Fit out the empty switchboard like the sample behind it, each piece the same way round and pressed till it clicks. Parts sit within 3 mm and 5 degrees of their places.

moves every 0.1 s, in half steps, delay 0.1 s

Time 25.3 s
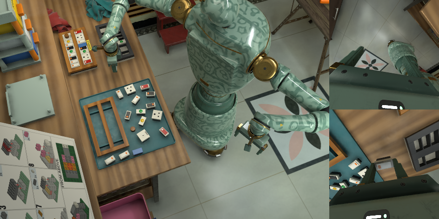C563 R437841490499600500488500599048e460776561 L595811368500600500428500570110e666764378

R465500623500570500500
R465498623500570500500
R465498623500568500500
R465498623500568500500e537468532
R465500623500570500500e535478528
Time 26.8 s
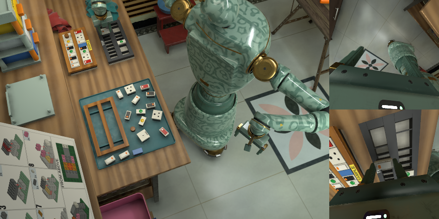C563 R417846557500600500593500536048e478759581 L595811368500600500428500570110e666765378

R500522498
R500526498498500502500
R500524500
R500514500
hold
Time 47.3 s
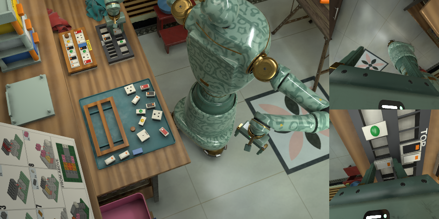C563 R434854563500600500407500464048e488758588 L595811368500600500428500570110e666765378

R502526498
R502522498498500498500
R502510498
R502498498
R502496498
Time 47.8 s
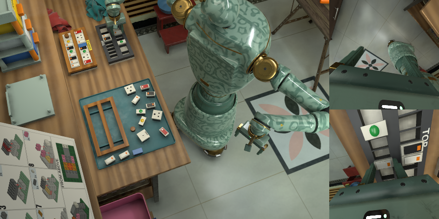C563 R434856563500600499407499464048e488759587 L595811368500600500428500570110e666765378

hold
hold
hold
R500496500500500500510
R500496500500500500509
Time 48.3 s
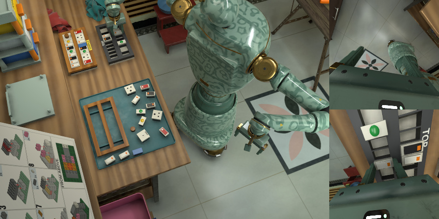C563 R434856563500600499407500464048e488759587 L595811368500600500428500570110e666765378

hold
R500500502
hold
hold
hold
R502478498
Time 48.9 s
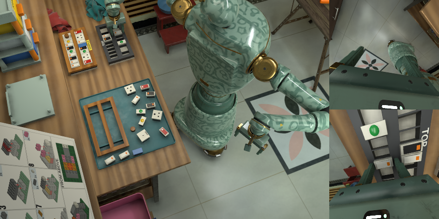C563 R434855563500600499407500464057e488758587 L595811368500600500428500570110e666765378

R504458492
R512452460500502500500
R521460425500506500500e504496502
R530476399500508500500
R535490385500508500500
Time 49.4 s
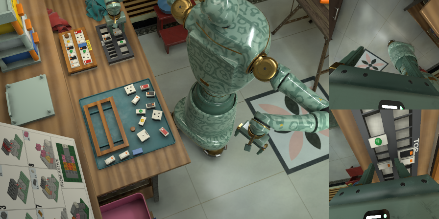C563 R437846554500600499406500466057e490756588 L595811368500600500428500570110e666765378

R535498381500508500500
R535500379500510500500
R535500381500510500500
R537500381498510500500
R537500379498508500500
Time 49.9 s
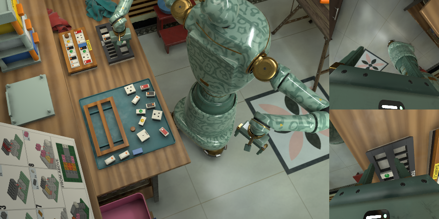C563 R446845523500600500403500474057e478761581 L595811368500600500428500570110e666765378

R535498379498508500500
R535498379500510500500
R537500381500510500500e438552409
R537500381498508500500e444546398
R535498381498508502500e451538390
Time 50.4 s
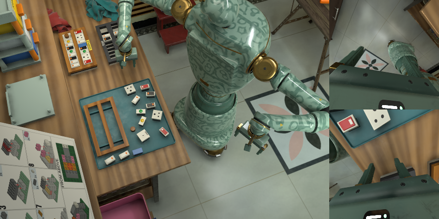C563 R455845494500600500402500481057e460775561 L595811368500600500428500570110e666764378

R535500381500508502500
R537500381500508500500
R537498381498508500500
R537498381498510500500
R537502381498510500500
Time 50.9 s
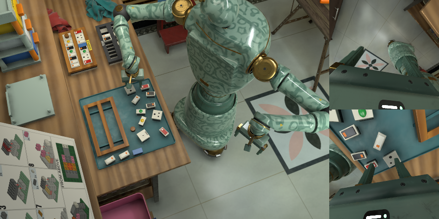C563 R465845462500600501401500489057e451785529 L595811368500600500428500570110e666765378

R535508385498508500500
R528522409498506500500
R521534437
R509536468
R502528492
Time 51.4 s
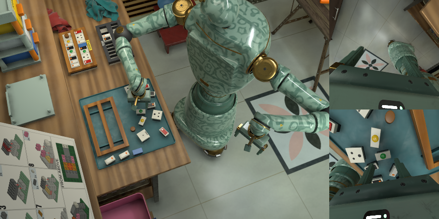C563 R475849432500600501400500497057e454790501 L595811368500600500428500570110e666765378

R500516502
hold
hold
hold
R498510502
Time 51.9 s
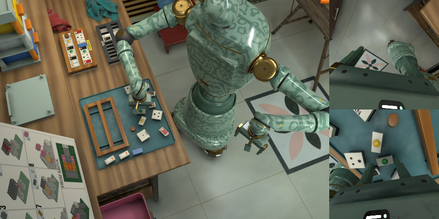C563 R475854431500600500400500497057e455793500 L595811368500600500428500570110e666765378

R496522504500500502500
R498526502
R500524500
R500516502
hold
